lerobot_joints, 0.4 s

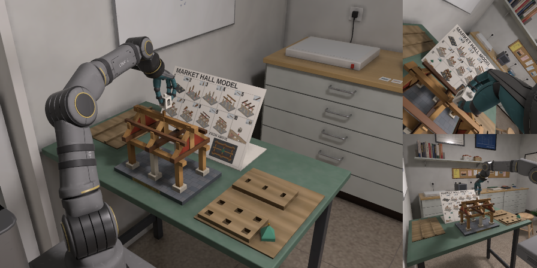R joints -67 28 -57 71 13 57 17, 541 219 291, 0 0 -100, 100 0 0, 23, tips 13 20 104, 18 56 106, 3 56 105. Torso joints 507. Base. Camera -317 -604 803, 69 55 -48, 62 -79 0
{"j1.pos": -67.2, "j2.pos": 27.7, "j3.pos": -57.2, "j4.pos": 70.8, "j5.pos": 12.5, "j6.pos": 57.3, "j7.pos": 17.4, "grip.pos": 29, "thumb_x.pos": 12.7, "thumb_y.pos": 20.2, "thumb_z.pos": 104.4, "index_x.pos": 17.9, "index_y.pos": 55.9, "index_z.pos": 105.7, "middle_x.pos": 3.4, "middle_y.pos": 56.5, "middle_z.pos": 105.1, "t1.pos": 506.6, "forward.pos": 0.0, "left.pos": 0.0, "turn_left.pos": 0.0}

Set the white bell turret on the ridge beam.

{"j1.pos": -67.8, "j2.pos": 28.5, "j3.pos": -56.9, "j4.pos": 70.8, "j5.pos": 12.5, "j6.pos": 57.0, "j7.pos": 18.7, "grip.pos": 11, "thumb_x.pos": 13.6, "thumb_y.pos": 31.9, "thumb_z.pos": 101.0, "index_x.pos": 17.5, "index_y.pos": 47.4, "index_z.pos": 103.5, "middle_x.pos": 3.5, "middle_y.pos": 52.0, "middle_z.pos": 103.6, "t1.pos": 506.6, "forward.pos": 0.0, "left.pos": -0.2, "turn_left.pos": 0.0}
